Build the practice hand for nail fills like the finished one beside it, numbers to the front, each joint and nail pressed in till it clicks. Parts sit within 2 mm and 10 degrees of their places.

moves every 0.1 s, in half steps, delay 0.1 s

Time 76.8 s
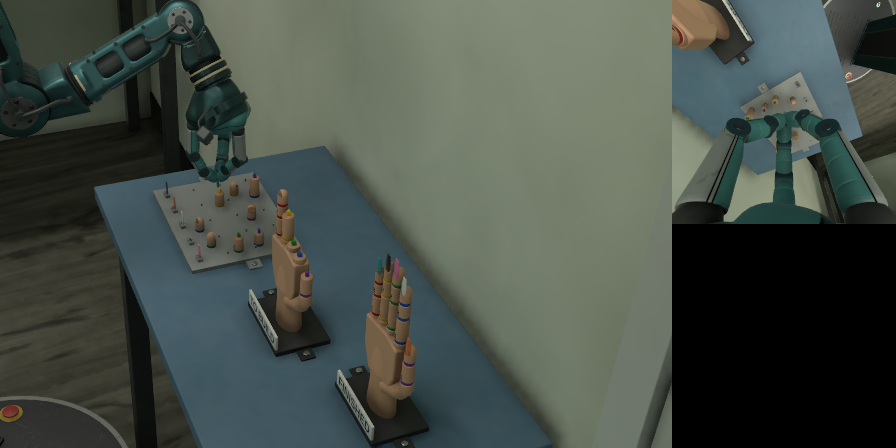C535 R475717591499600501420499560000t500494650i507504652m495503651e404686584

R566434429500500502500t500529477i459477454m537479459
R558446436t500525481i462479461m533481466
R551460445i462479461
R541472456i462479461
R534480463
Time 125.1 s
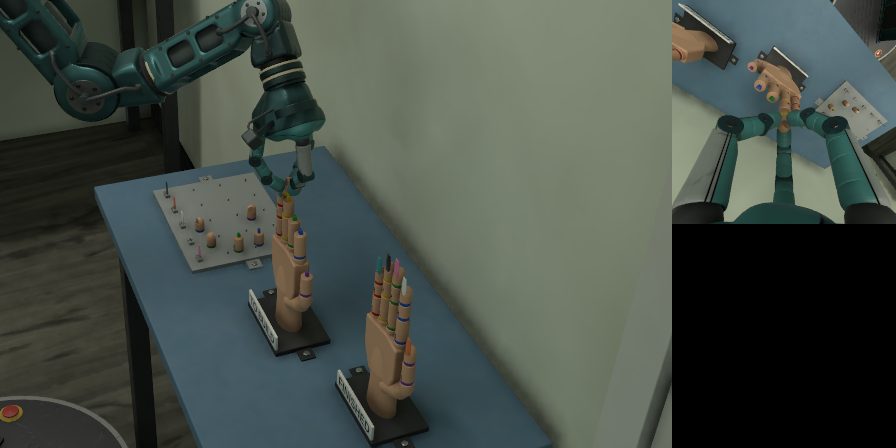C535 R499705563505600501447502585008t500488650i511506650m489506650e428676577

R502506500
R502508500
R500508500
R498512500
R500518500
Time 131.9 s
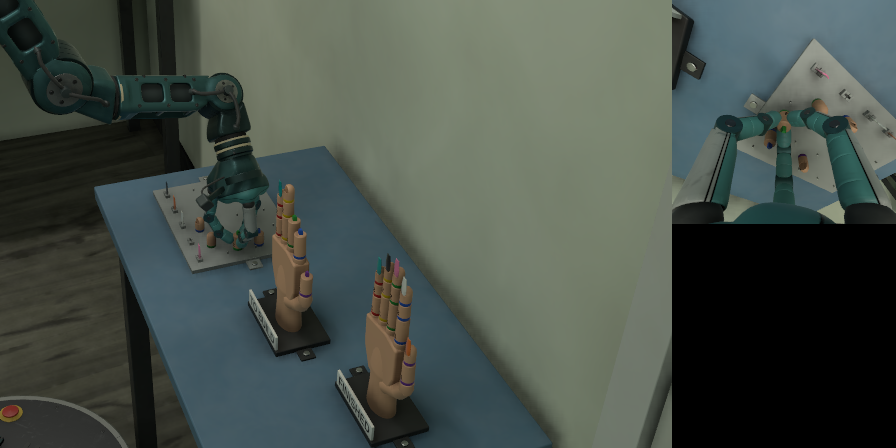C535 R478758605500600500450500587009t500487650i511506650m489506650e412682592

R502454498
R503442494500502500500
R504428490500504500500
R509410481500504500500
R514396472500504500500
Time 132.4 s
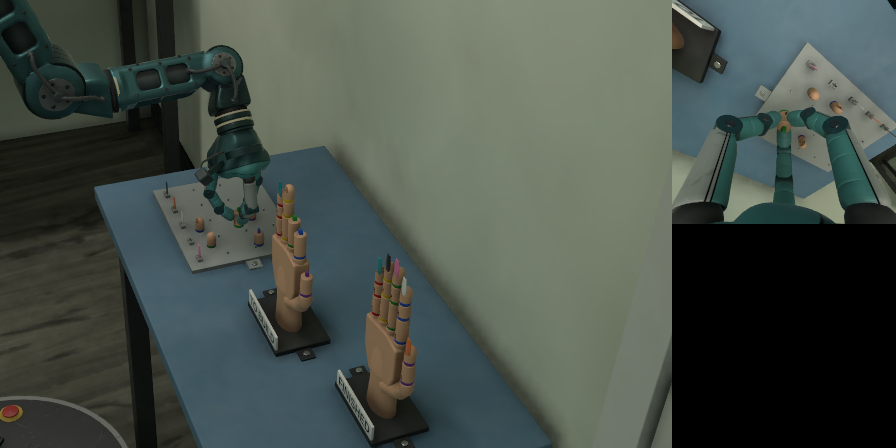C535 R479743603500600500453500588009t500487650i511506650m489506650e410683590

R520388461500506502500
R528386450500508502500
R534392436500508502500
R538398427500508502500
R541410419498508500500
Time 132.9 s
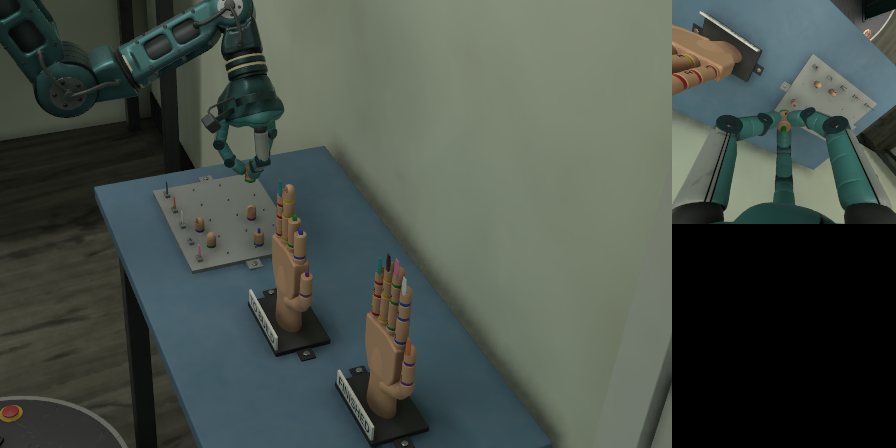C535 R486713590500600500458500591009t500487650i511506650m489506650e421679588

R544424414498508500500
R542442413500506502500
R541462419500504500500
R538486427498504500500
R532508436498504500500
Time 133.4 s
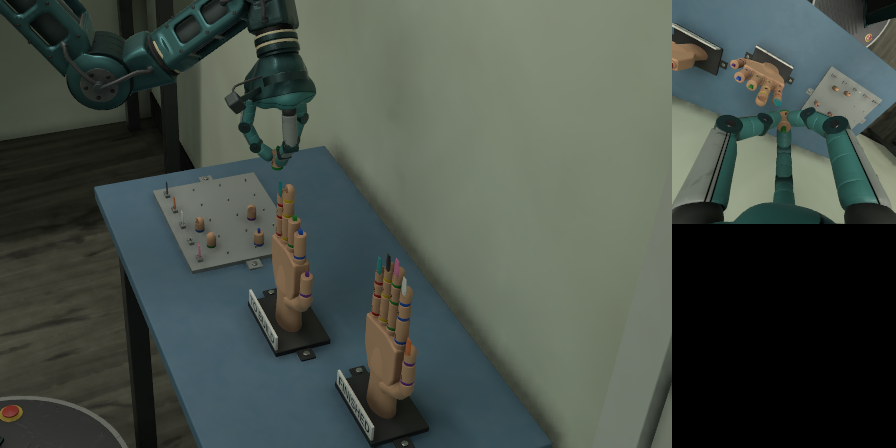C535 R498696565499600500464500593009t500487650i511506650m489506650e435671579

R523528457
R514538474500502498500
R506540487
R501534496498502500500
R500522500
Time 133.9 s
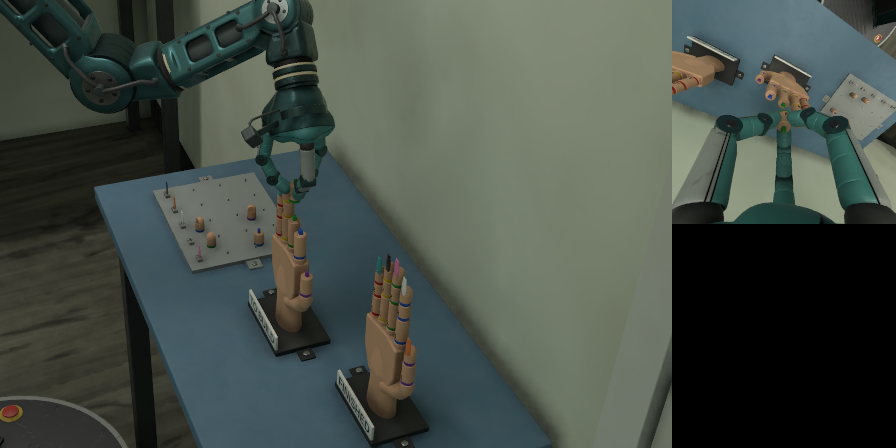C535 R502705558499600500466500594009t500487650i511506650m489506650e434671576

R500512502
hold
hold
R500500500
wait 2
R500502500502510498500
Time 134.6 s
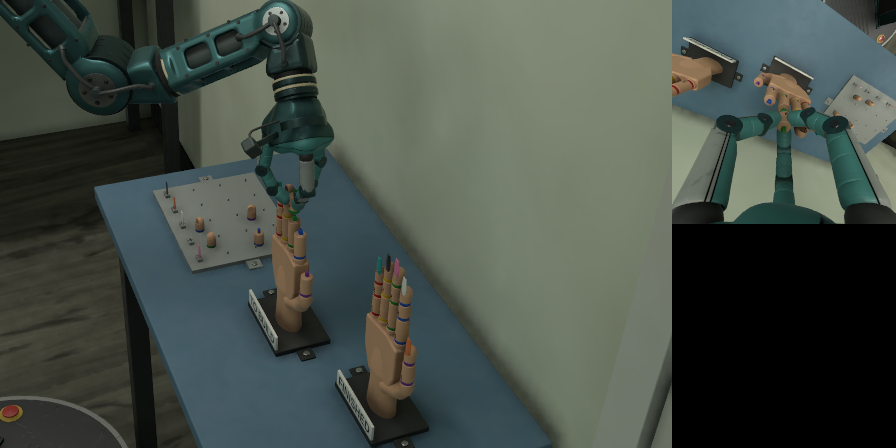C535 R502707558500600499466501594009t500487650i511506650m489506650e434672576

R500504498503520496500
R500506498500518498500
R500506500500510498500
R500506500
R500506500500502500500
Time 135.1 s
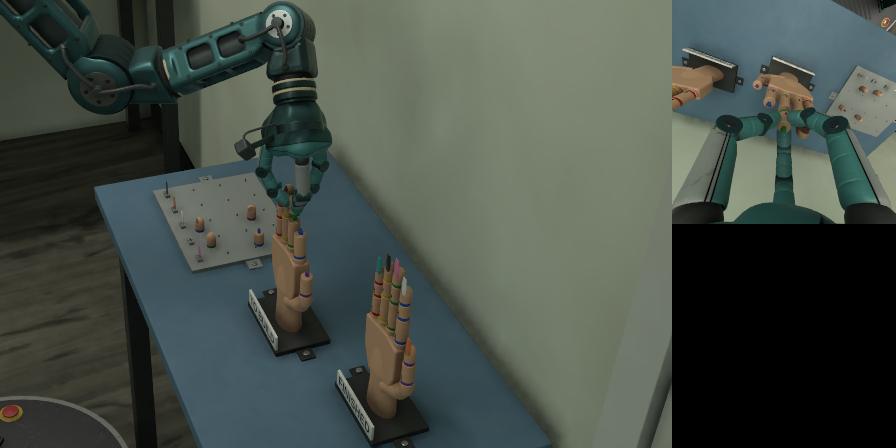C535 R502709558502600500477500597009t500487650i511506650m489506650e434672576

R500506500
R500508500
R500512500
R500518500
R500526500
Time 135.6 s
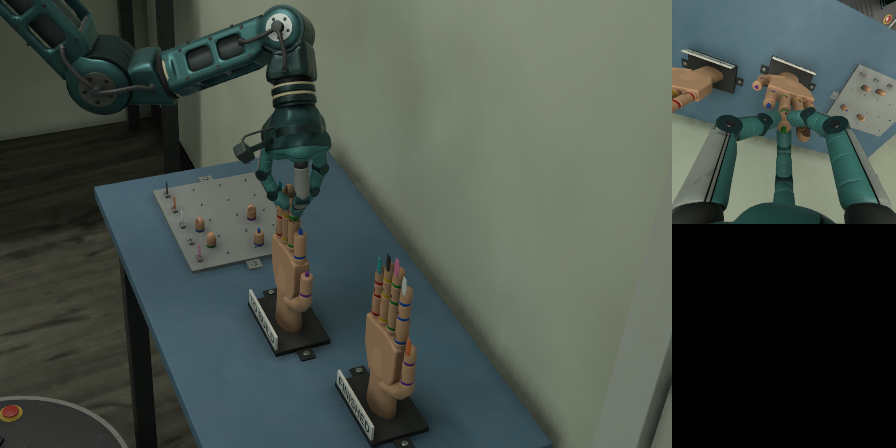C535 R502710558502600500478500598008t500488650i511506649m489506650e434671576

R500532500
R500532500
hold
R500514500
R500504500
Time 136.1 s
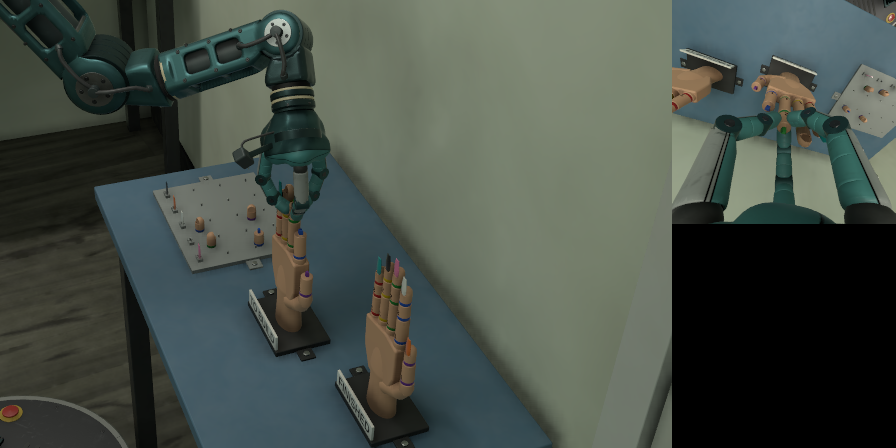C535 R502711558503600500478501598008t500487649i511506649m489506650e434672576

R500504500
R500504500
hold
hold
R500502500t500520488i475485481m526485481
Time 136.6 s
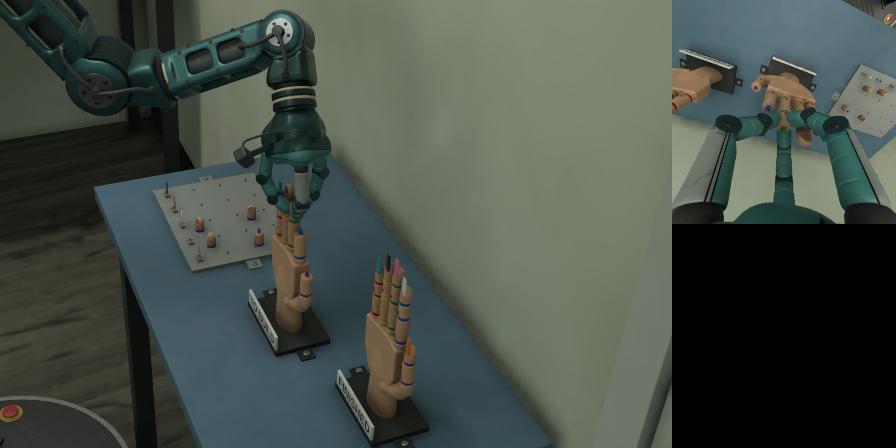C535 R502711558502600500478500598008t500487649i511506649m489506650e434672576

R500500500t500501500i499500500m501500500
Rt500499500i501500500m499500500
R500498500t500499500
R500490500t500499499i500500499m499500499
R500478500t500499499i501500499
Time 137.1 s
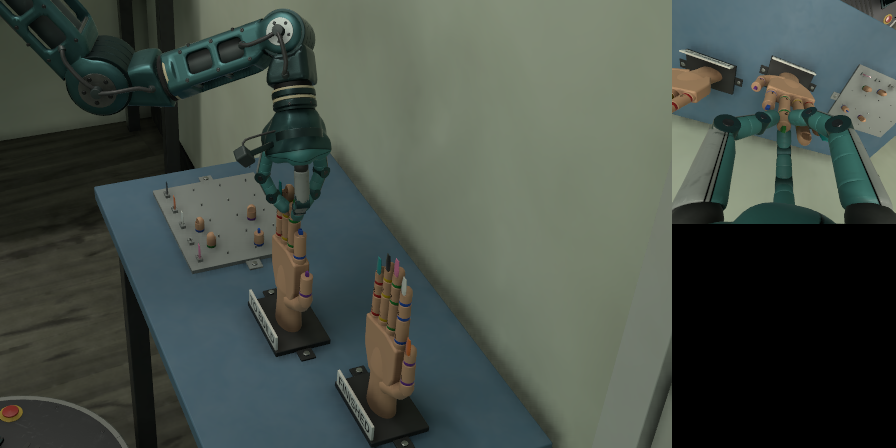C535 R502710558501600500478500598014t500484650i513508650m487508651e434672576

R500470500499502494500t500499499m499500499
R498470500498504488500
R496472501497510477500t500498501i503502501m497502501
R493472507497516465500t500496502i504502502m496503502
R489468517499528451500t500495502i505503502m495503502
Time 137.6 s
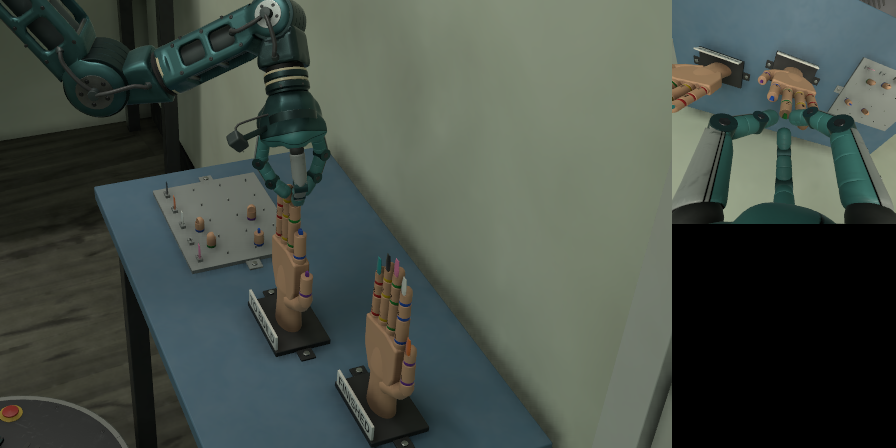C535 R502703558515599498484504599018t500483650i515509650m485509650e429675577

R485466530507538442500t500496502i503502502
R481478548517546442500m498501501
R477494559531550444500i501501501
R478510565544554450500
R480524566555554458500
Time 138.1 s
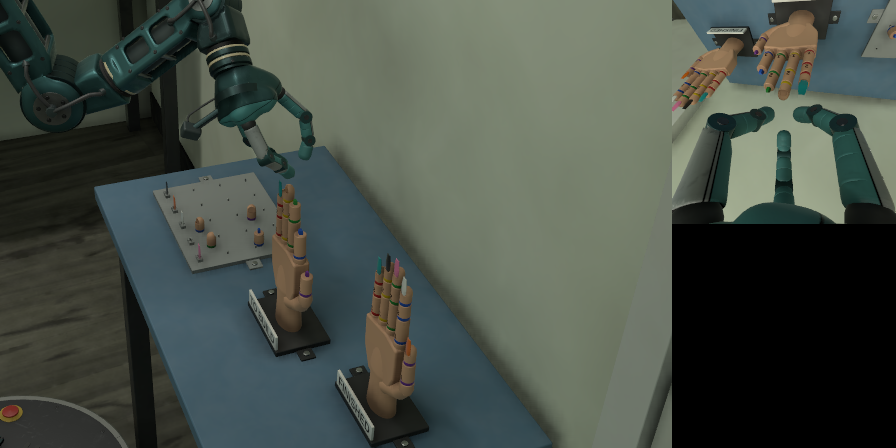C535 R498697570561579497524486596027t500478652i519511652m481511652e410684581

R480534564566554468500
R480540562574554479500
R483546560580554492500
R483552558585554503500
R486556554583556513500
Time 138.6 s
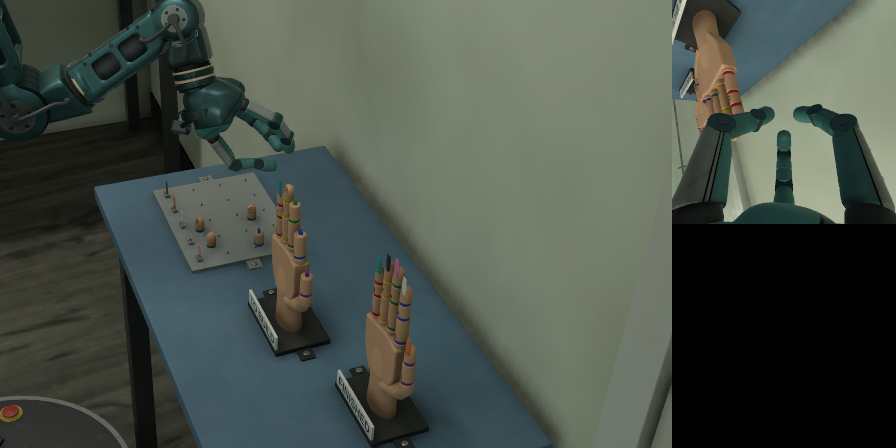C535 R493707588577564506555429543027t500478652i519511652m481511652e399687580

R488558551580556522500
R489560547574558534500
R491562543569562541500
R494566540560566546500
R495568536551570550500
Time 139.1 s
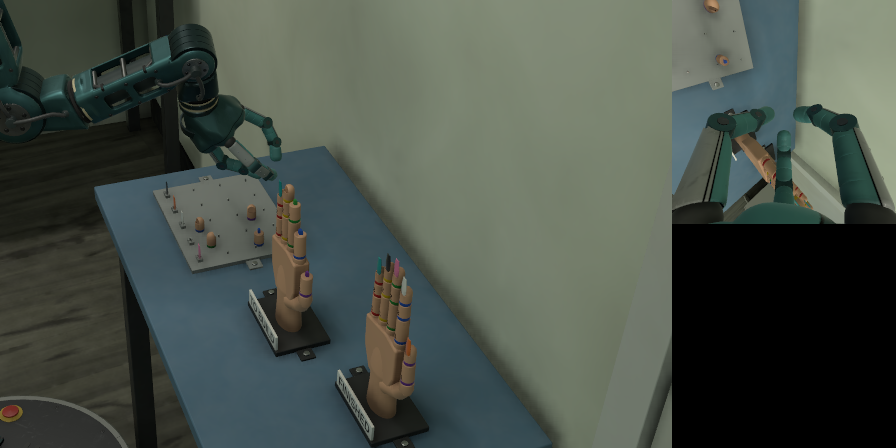C535 R489724601562577512574447457027t500478652i519511652m481511652e403686579

R497570532538570552500
R498570526528568553500
R499566520518564551500
R500560514509556546500
R500554510502546539500
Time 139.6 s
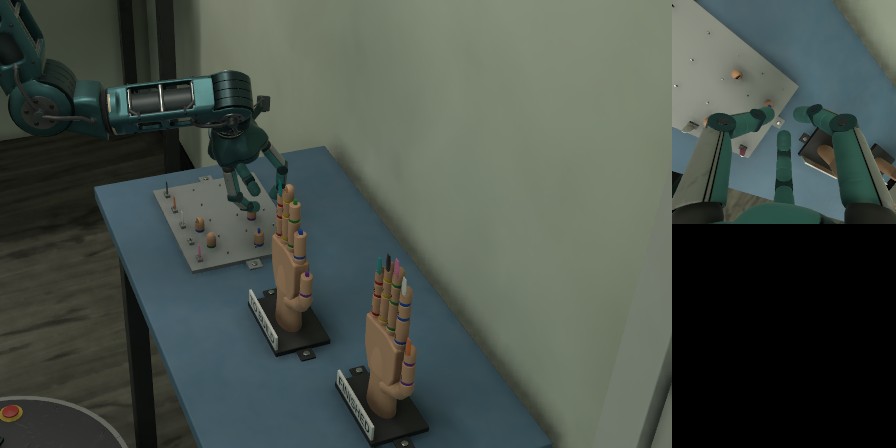C535 R486745609522597506537498407027t500478652i519511652m481511652e415682581

R501546506497536532500
R502536502494526523500
R502528500495520517500
R500516500498512512500
R500506500
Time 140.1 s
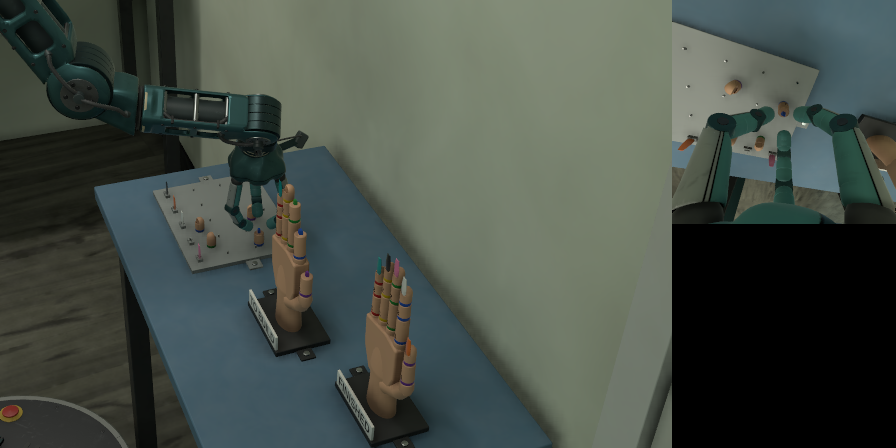C535 R486755610501600500514500401027t500478652i519511652m481511652e426677583

R500502500
R500502500500500500500
hold
hold
hold
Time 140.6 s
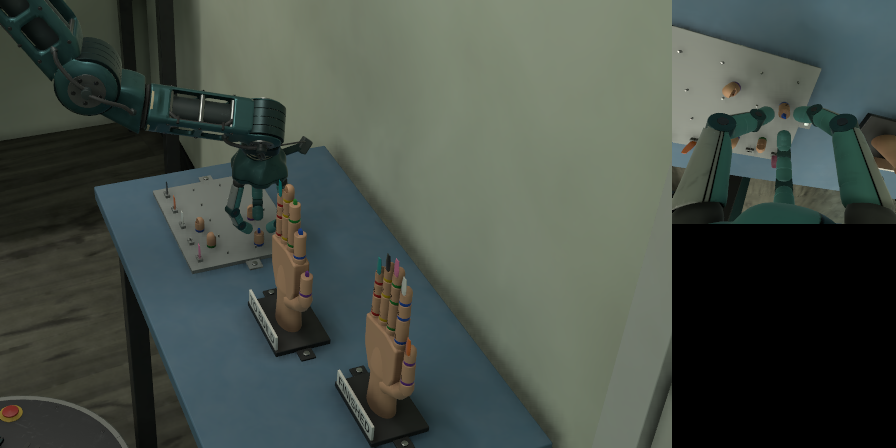C535 R486755610500600500513500401027t500478652i519511652m481511652e427676583

R500510500498500500500
R498520500
R500524500
R502524500
R502518500
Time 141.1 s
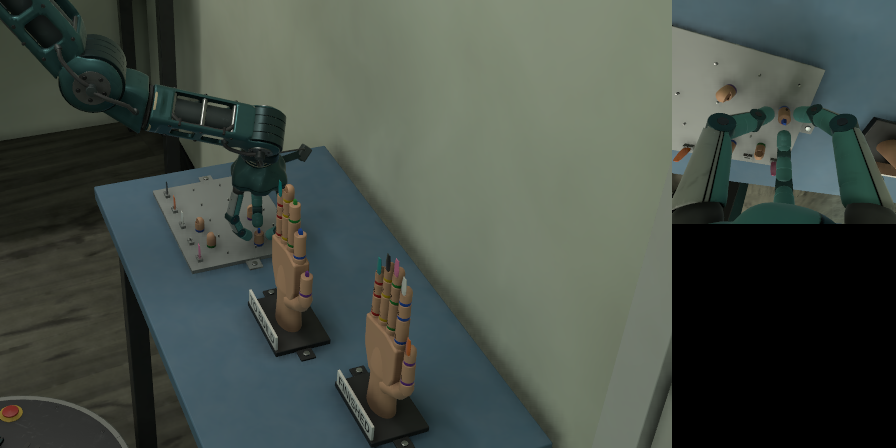C535 R486761610500600499513499401027t500478652i519511652m481511652e429675584

R500510500
hold
hold
R498500500
hold
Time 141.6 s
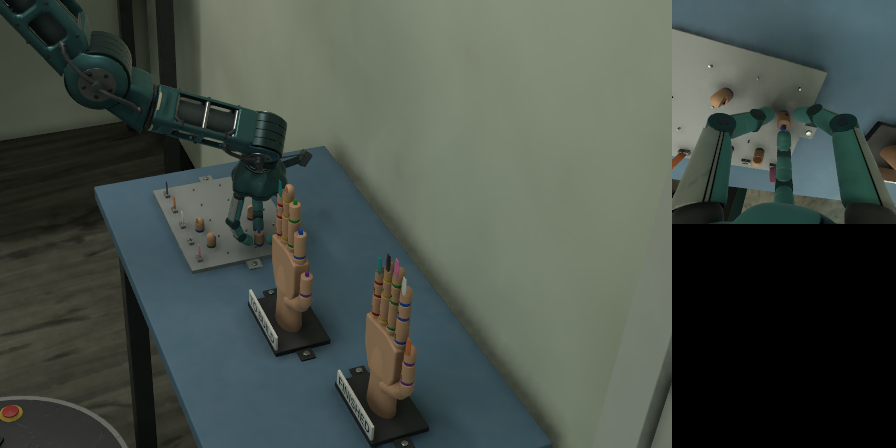C535 R486762610500600500513500401027t500478652i519511652m481511652e430674584

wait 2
Rt500505500i496498500m504497500
Rt500511500i491495500m509495500
Rt500510496i487492494m513492494
Rt500501500i499500500m501499500
Rt500506497i493496496m507496496
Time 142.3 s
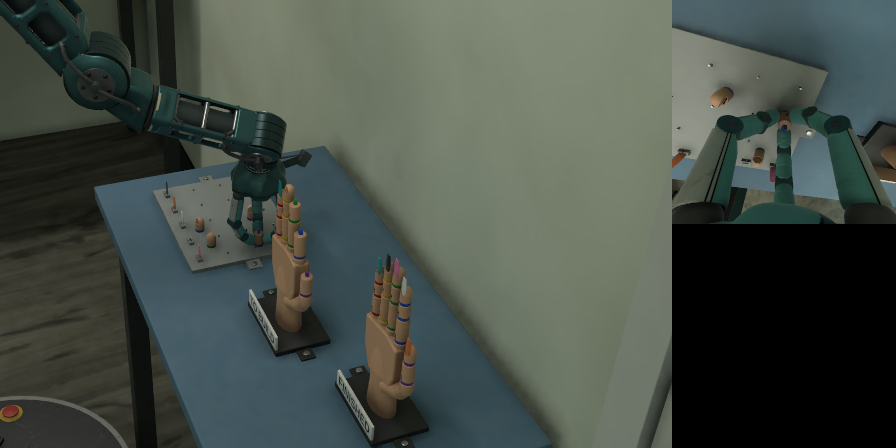C535 R486762610500600500513500401012t500486651i513507651m487507652e430674584

Rt500521489i475485483m525485483
Rt500535476i460477462m540477462
Rt500539468i456474449m544474449
R500494500i456475450
R500486500i457475452m543475451
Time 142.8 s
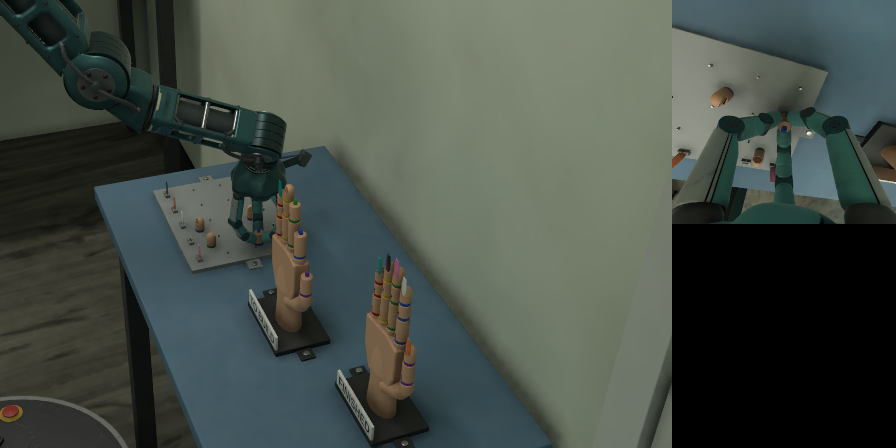C535 R486761610500600500513500401008t500488651i511507650m489507651e430674584

R500474500501494496500t500537469
R500464498501484492500
R499452496502470484500
R499442492504458476500
R500432486501446466500i457475451m543475450
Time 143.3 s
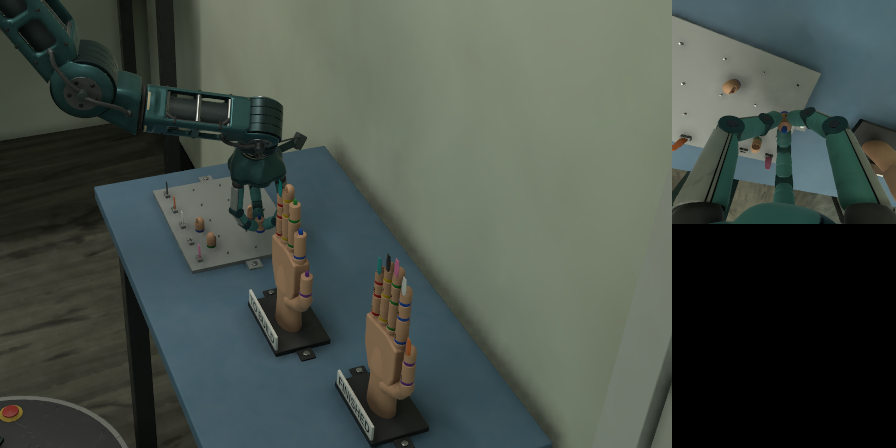C535 R487750609512599503534499406008t500488650i511507651m489507651e421679582

R501422480495434455500
R502418474488426448500
R505422468478424444500
R507426465468426444500
R510430461458430447500
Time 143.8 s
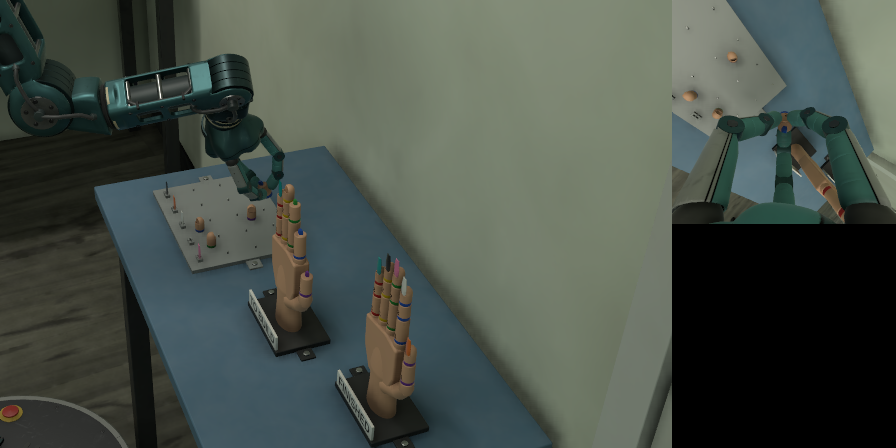C535 R488730603549586511574465443008t500488650i511507650m489507651e407685580

R511434457449434452500
R513436455440438456500
R516440452431440463500
R516442448424444470500
R519442444422446482500
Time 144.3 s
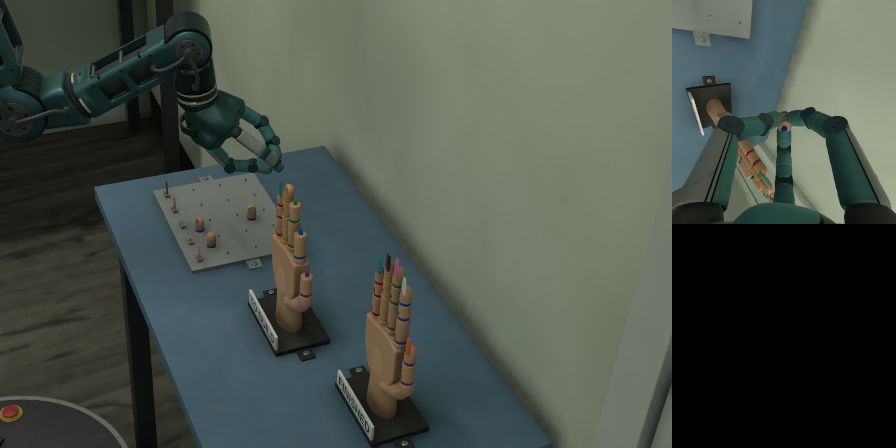C535 R492712590575566509563425521008t500488650i511507650m489507651e400687580

R521444441420448496500
R524450437420448508500
R524456437426448519500
R524462437435450530500
R526468435443450542500
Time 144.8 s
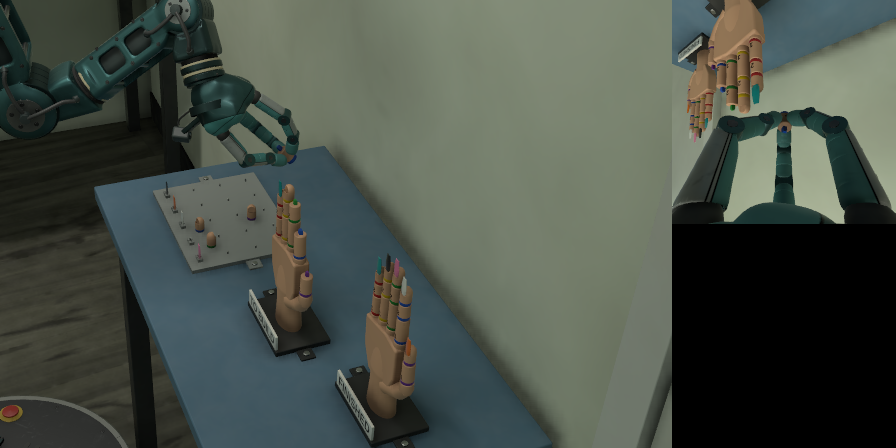C535 R498697571567574498531474592008t500488650i511507650m489507651e410684581

R526478435456450550500
R526488435467448556500
R523502441477452557500
R518518452488458555500
R513528468497464546500
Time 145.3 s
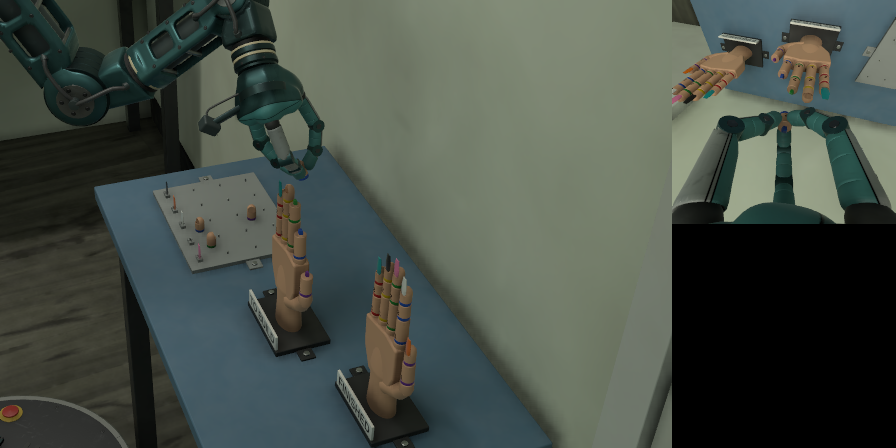C535 R503696556529596496493507600008t500488650i511507650m489507651e431674576

R509530481502472539500
R503532492504480529500
R500534498503488517500
R500536500501494508500
R500534500
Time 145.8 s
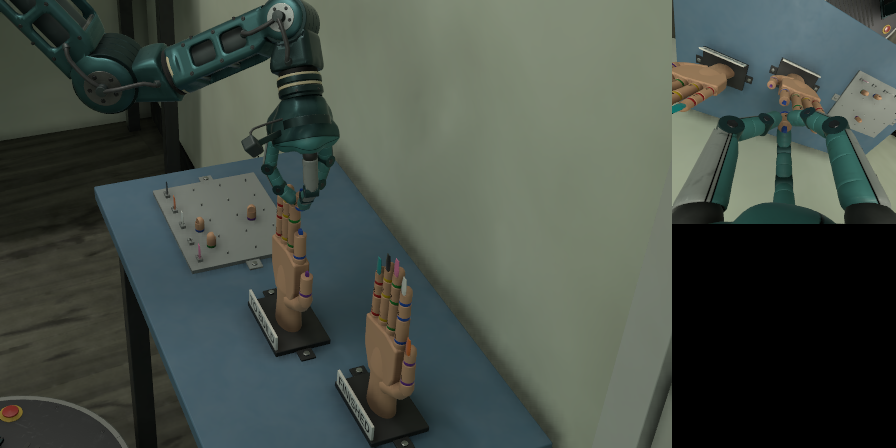C535 R504705552500600501471500596008t500488650i511507650m489507651e437669573

R500526500
R500516500
R500508500
hold
hold
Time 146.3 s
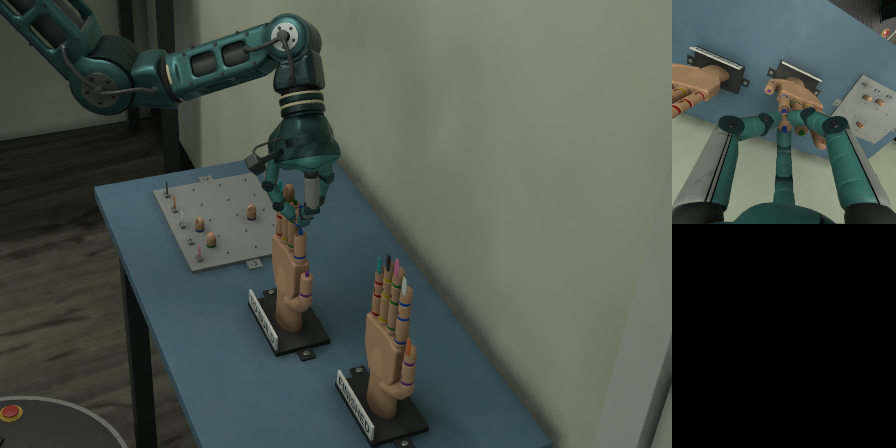C535 R504710552500600500471500596008t500488650i511507650m489507651e436670573

R500500500
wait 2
R500502500500510500500
R500504500500520498500
R500506500500518498500
R500504500500510500500
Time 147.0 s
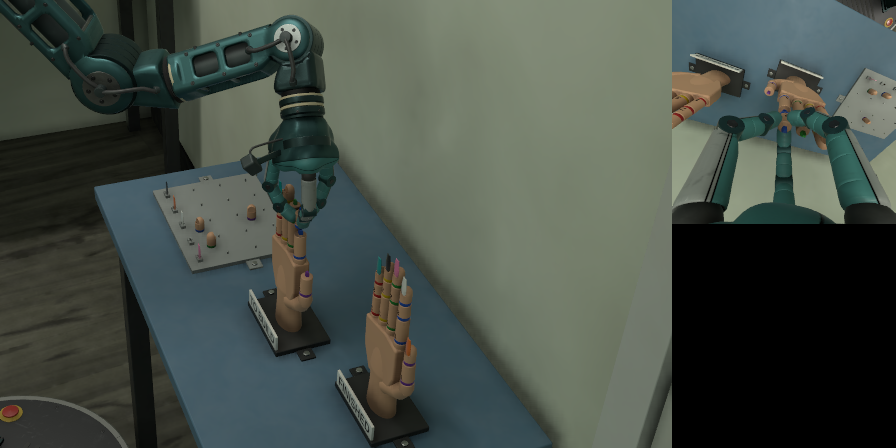C535 R504711552501600500481500598008t500488650i511507650m489507651e437670574

R500504500500504500500
R500506500500502500500
R500508500
R500508500
R500512500
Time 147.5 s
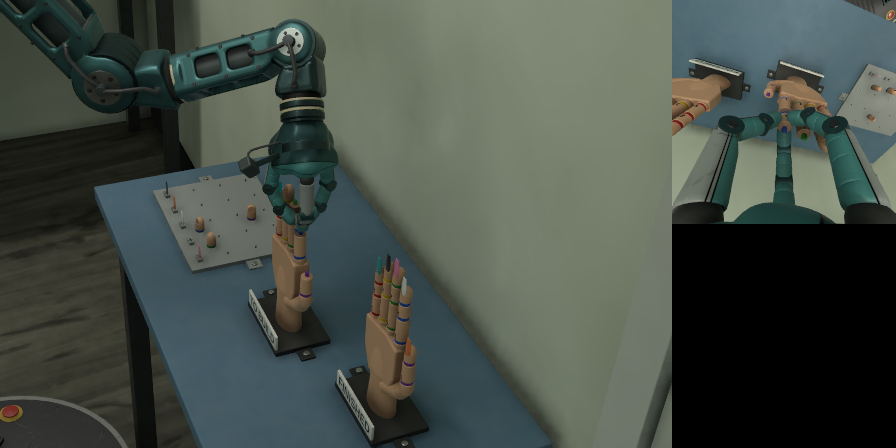C535 R504712552501600500483500599008t500488650i511507650m489507651e437669574

R500518500
R500526500
R500532500
R500532500
hold
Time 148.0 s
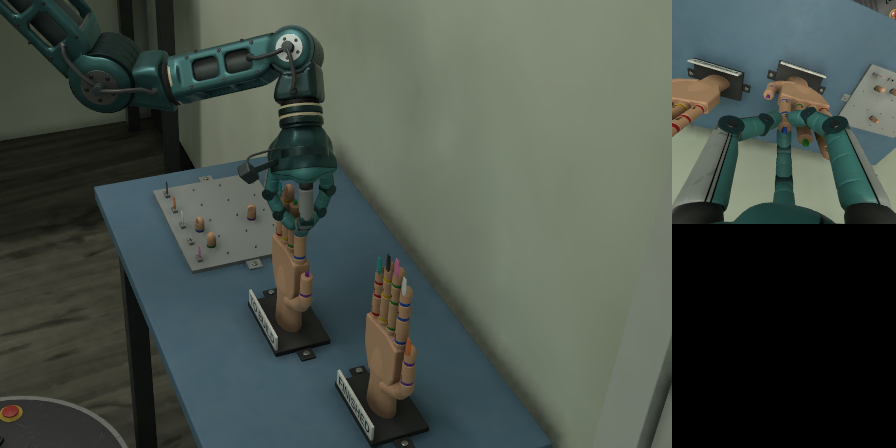C535 R504714552502600500483500599008t500489650i511507650m489506650e437669574

R500516500
R500506500
R500504500
hold
hold
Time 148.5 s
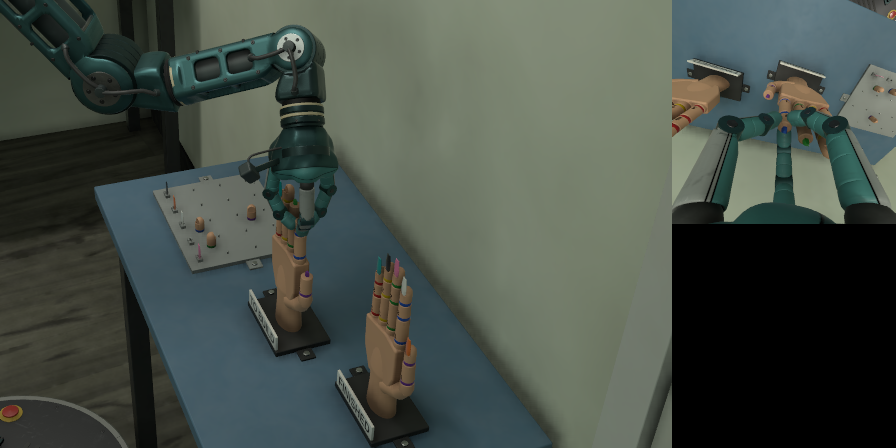C535 R504714552501600500483500599008t500488650i511507650m489507650e436670574

R500502500t500521487i473484480m527484480
Rt500501500i499500500m501500500
R500500500t500499500i501500500m499500500
R500498500t500499500
R500490500t500499499i501500499m499500499
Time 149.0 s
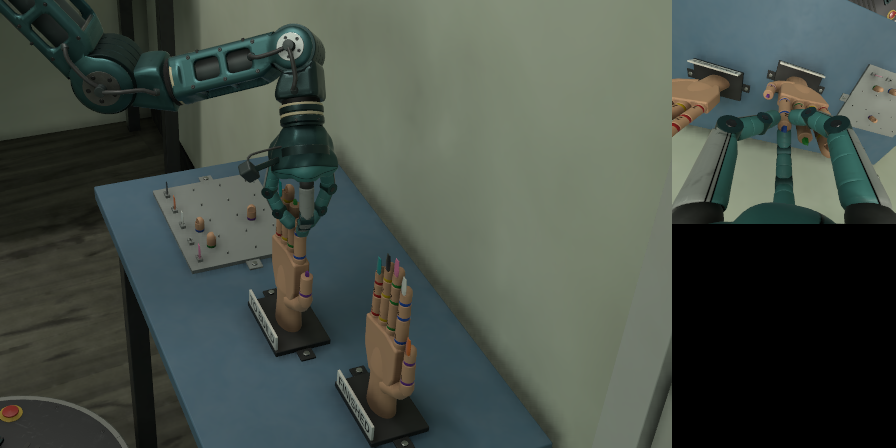C535 R504714552501600500483500599014t500486651i514508651m487508651e436670574

R500478500t500498499i501501499m499501499
R500464502500498500500t500498499i502501499m498501499
R499454506500494500500i502501500
R492450523500488500500t500497501i503501501m497502501
R487452543500482500500t500496502i503502502m497502502
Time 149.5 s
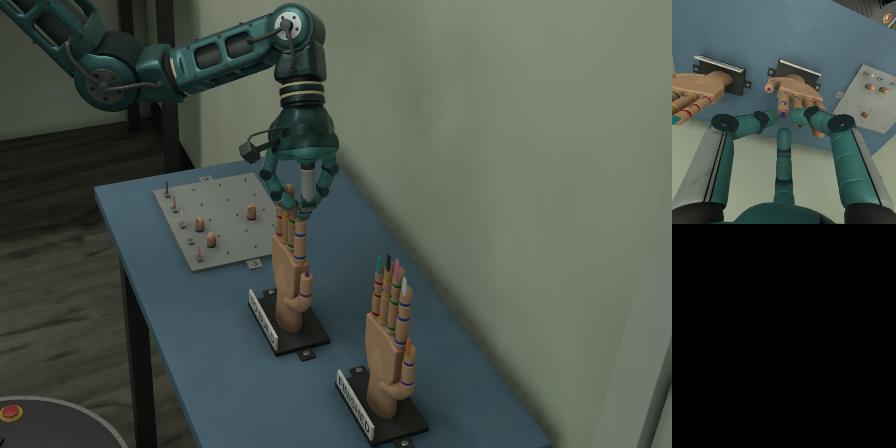C535 R503702556501600500476500597020t500482651i516509651m484509651e437669575

R479470570500476502500t500496502
R474488591500470502500t500497501m498501501
R469508609500462500500
R466526618502456500500
R466540618502452500500i501501500
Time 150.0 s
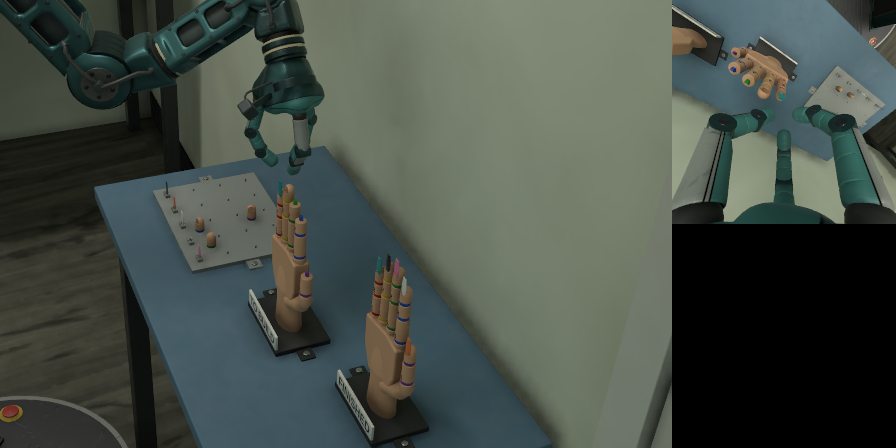C535 R495703583500600500445500583025t500479652i518510652m482511652e429675585

R466550614500450500500
R469562611500448500500
R469572607502448500500
R470582601502448500500
R474588593502450500500
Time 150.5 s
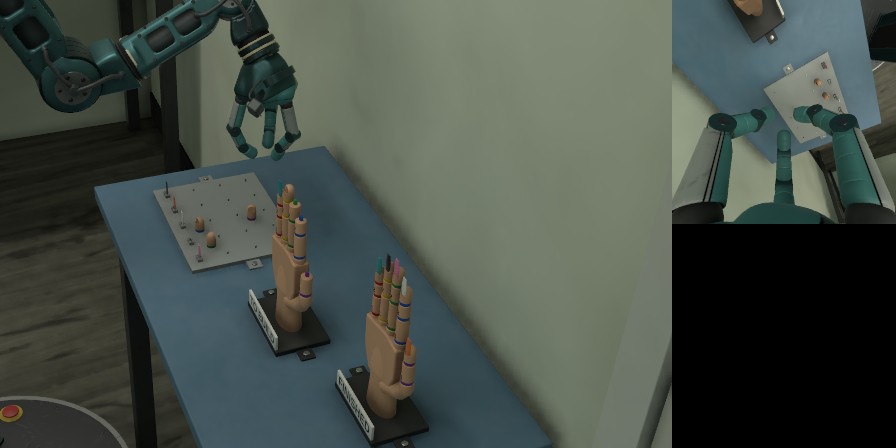C535 R486723612500600500412500547026t500479652i519511652m481511652e415681592

R478592580502454500500
R482594566500460500500
R486588549502466498500
R491578533502474498500
R495566519502480500500
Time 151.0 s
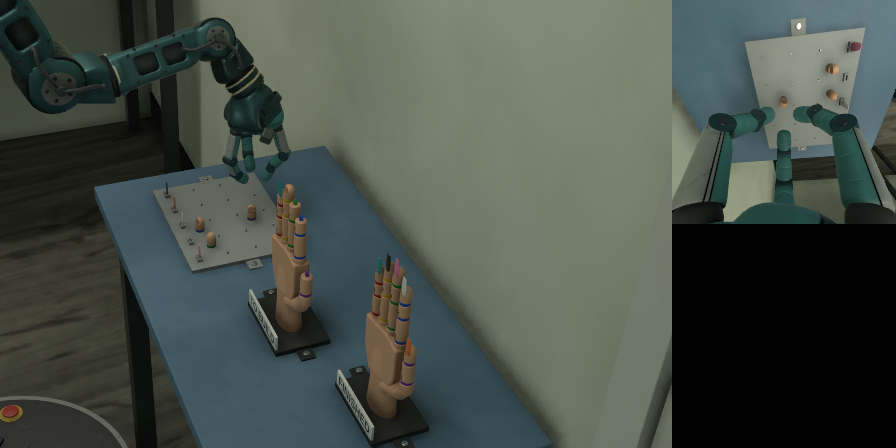C535 R482744626500600499402500518026t500479652i519511652m481511652e409683594

R498554512502486500500
R499544506500490498500
R500534502500492498500
R500522502
R500512500500498500500
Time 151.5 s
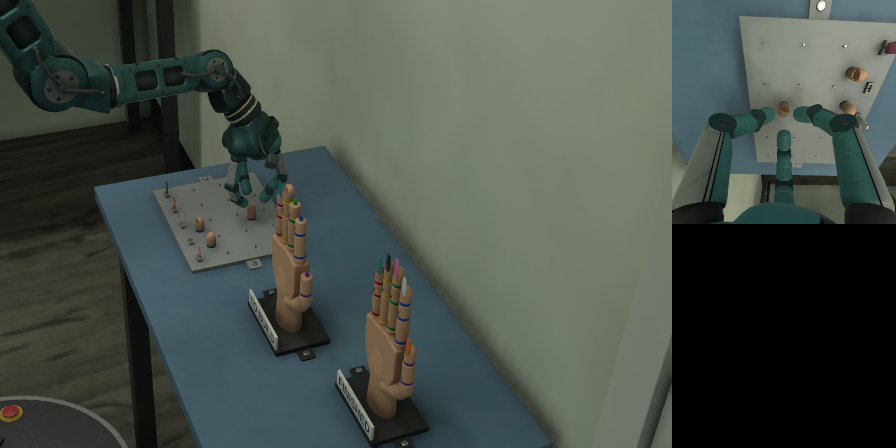C535 R482755628500600500400500508026t500479652i519511652m481511652e410682595

R500504500500498500500
hold
hold
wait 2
R500512500
R500522500
